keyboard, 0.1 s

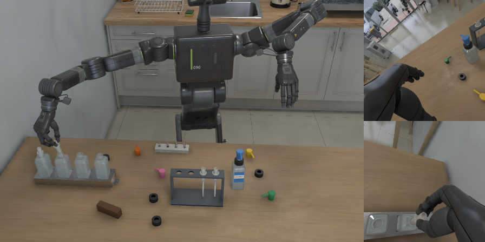R -536 930 1192, 19 98 8, -54 17 -83, 7, tips 15 34 125, 25 54 127, 6 58 125, -10 43 56, -22 42 51. L 396 827 1339, 0 100 0, -8 0 100, 96, tips 15 12 123, 21 -106 124, 4 -106 125, -13 -107 122, -28 -104 102. Base. Camera 2014, -1 57 82, 100 2 0

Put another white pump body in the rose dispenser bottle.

R> f4 w1 x7
